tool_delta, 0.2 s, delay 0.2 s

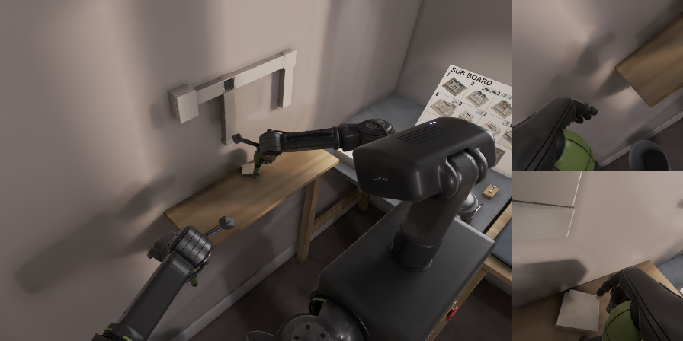R 14 868 962, -20 98 2, 16 1 99, 41, tips 15 8 124, 15 86 125, 6 43 74, -10 41 66, -21 39 60. L -173 772 501, 0 100 0, 67 0 -74, 96, tips 15 12 123, 21 -106 124, 4 -106 125, -13 -107 122, -28 -104 102. Base. Camera 1769, 1 68 74, 100 -1 0

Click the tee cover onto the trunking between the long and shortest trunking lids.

R499500507500501500499t500500500i500500500m500500500r500500499l500500500 B500500500
